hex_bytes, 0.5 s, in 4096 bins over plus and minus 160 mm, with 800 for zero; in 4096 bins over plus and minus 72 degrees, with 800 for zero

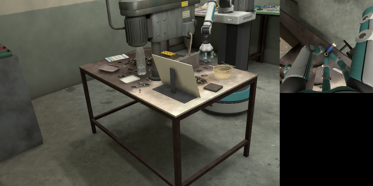R 481 713 2046, 0 100 0, 35 0 -94, 21, tips 0 -19 146, 113 -37 129, 10 15 146, -11 15 146, -113 -37 129. Base. Camera 728, -4 42 91, 100 9 0

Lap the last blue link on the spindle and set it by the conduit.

8687E6616800800800DD380080D8068008008008008008007FF7F980A800800800800800800
